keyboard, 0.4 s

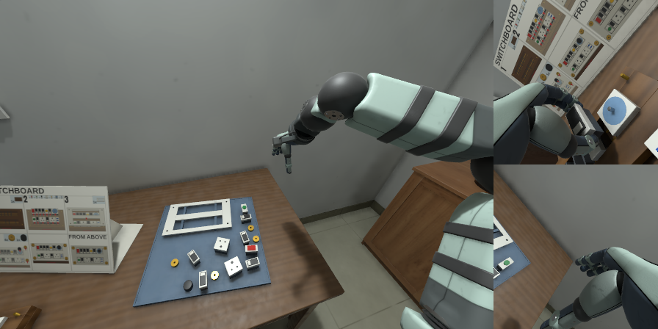R 107 285 416, 0 100 0, -26 0 97, 81, tips 13 -10 103, 18 89 104, 3 90 105, -11 90 102. L -682 539 81, -17 98 9, 18 12 -98, 38, tips 13 -15 104, 20 -65 105, 5 -64 105, -8 -36 47. Base. Camera 1413, 0 59 81, 100 0 0

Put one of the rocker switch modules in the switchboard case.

L> d1 x15
